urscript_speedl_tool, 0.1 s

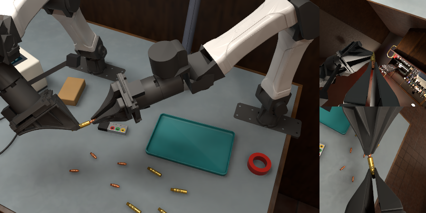R -177 528 408, 54 79 -30, 24 -49 -84, 8. L -131 527 422, -92 17 -37, 40 37 -84, 7. Camera 736, 1 75 66, 100 -1 0

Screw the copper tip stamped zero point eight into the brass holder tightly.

speedl(in_tool([0.000, 0.000, 0.000, 0.00, 0.00, 0.00]), a=5) # right
rq_move(255) # right
speedl(in_tool([0.000, 0.000, 0.000, 0.00, 0.01, 2.23]), a=5) # left
rq_move(255) # left
